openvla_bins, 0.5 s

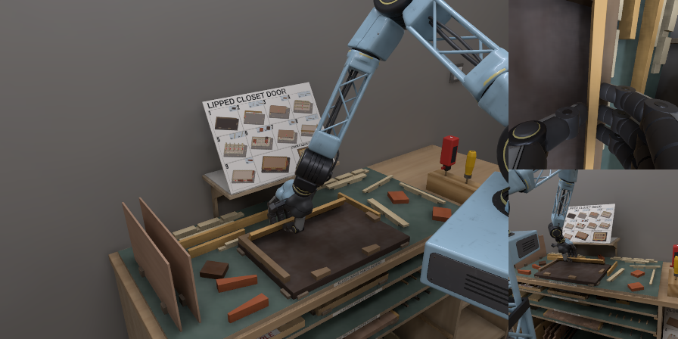R 95 164 1313, -23 62 75, -49 -74 46, 6, tips 0 -17 175, 30 13 178, 0 12 178, -30 12 178. Base. Camera 1610, -5 -92 -40

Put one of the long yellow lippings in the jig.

124 134 130 127 128 128 0 128 109 136 128 138 132 128 139 132 128 138 132 128 128 128
